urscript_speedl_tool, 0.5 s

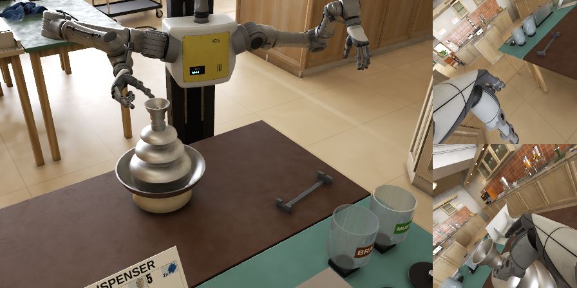R -228 660 1262, 77 32 -56, -60 4 -80, 49, tips 11 6 134, 16 95 135, 7 48 77, -11 45 69. L 603 729 1791, 0 100 0, -35 0 94, 104, tips 9 10 133, 25 -112 135, 7 -113 135, -11 -113 131. Base. Camera 1022, 1 55 84, 100 -2 0

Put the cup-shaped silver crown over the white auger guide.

speedl(in_tool([0.021, -0.024, -0.103, 0.00, 0.00, 0.00]), a=5) # right
rq_move(129) # right
set_thumb([0.000, 0.000, 0.000]) # right
set_index([0.000, 0.000, 0.000]) # right
set_middle([0.000, 0.000, 0.000]) # right
set_ring([0.000, -0.003, 0.002]) # right
speedl(in_tool([0.000, 0.000, 0.000, 0.00, 0.00, 0.00]), a=5) # left
rq_move(0) # left
set_thumb([0.000, 0.000, 0.000]) # left
set_index([0.000, 0.000, 0.000]) # left
set_middle([0.000, 0.000, 0.000]) # left
set_ring([0.000, 0.000, 0.000]) # left
set_base([0.000, 0.000, 0.000])
